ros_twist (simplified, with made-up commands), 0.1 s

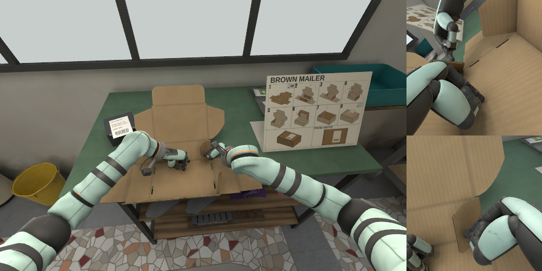R 507 -66 897, 21 72 -66, 86 -46 -23, 0, tips 18 37 68, 15 39 104, 5 36 63. L 486 21 853, -7 -18 -98, -23 96 -16, 0, tips 18 -37 67, 14 -40 105, 5 -37 63. Base. Head -6 41. Camera 119 -9 1412, 69 -8 -72, -11 -99 1

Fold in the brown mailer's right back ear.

right_twist: {linear: {x: 0.029, y: 0.050, z: -0.030}, angular: {x: -0.38, y: -0.04, z: -0.41}}
right_gripper: {position: 0.000}
right_thumb: {thumb_x: 0.000, thumb_y: 0.000, thumb_z: 0.000}
right_index: {index_x: 0.000, index_y: 0.000, index_z: 0.000}
right_middle: {middle_x: 0.000, middle_y: 0.000, middle_z: 0.000}
left_twist: {linear: {x: 0.000, y: 0.000, z: 0.000}, angular: {x: 0.00, y: 0.00, z: 0.00}}
left_gripper: {position: 0.000}
left_thumb: {thumb_x: 0.000, thumb_y: 0.000, thumb_z: 0.000}
left_index: {index_x: 0.000, index_y: 0.000, index_z: 0.000}
left_middle: {middle_x: 0.000, middle_y: 0.000, middle_z: 0.000}
cmd_vel: {linear: {x: 0.000, y: 0.000}, angular: {z: 0.00}}
head: {pan: 0.00, tilt: 0.00}
